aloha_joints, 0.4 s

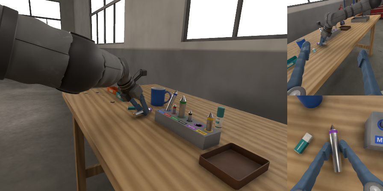R joints 73 0 -85 57 62 -68 -108, 742 96 26, 60 16 -78, 26 -97 0, 21. L joints -35 34 48 131 -80 76 -101, 352 332 203, 62 -77 -13, -75 -55 -37, 124. Camera 325 -519 286, 54 80 -25, 83 -55 5
[-0.603, 0.585, 0.836, 2.286, -1.404, 1.331, -1.768, 1.00, 1.274, -0.008, -1.492, 0.999, 1.085, -1.195, -1.891, 0.17]

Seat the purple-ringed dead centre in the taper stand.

[-0.603, 0.585, 0.837, 2.286, -1.404, 1.331, -1.768, 1.00, 1.276, 0.209, -1.489, 1.389, 1.101, -1.362, -1.710, 0.00]
